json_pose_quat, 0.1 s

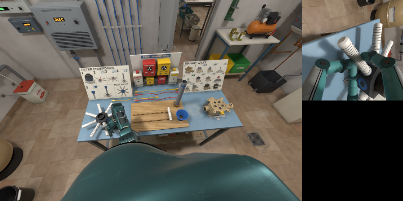R 510 137 907, 25 63 -74, 83 25 49, 10, tips 0 -5 144, 24 14 154, -6 4 147. Base. Head -26 55. Camera 89 -32 1711, 52 -25 -82, -44 -90 0
{"arm": {"position": [0.510, 0.137, 0.907], "rotation": [0.068, -0.500, -0.787, -0.356], "gripper": 0.010, "thumb": [0.000, -0.005, 0.144], "index": [0.024, 0.014, 0.154], "middle": [-0.006, 0.004, 0.147]}, "base": [0.000, 0.000, 0.000], "head": [-0.451, 0.960]}

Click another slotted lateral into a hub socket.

{"arm": {"position": [0.509, 0.137, 0.908], "rotation": [0.062, -0.503, -0.784, -0.359], "gripper": 0.022, "thumb": [0.000, 0.009, 0.134], "index": [-0.022, -0.012, 0.117], "middle": [0.021, -0.011, 0.122]}}
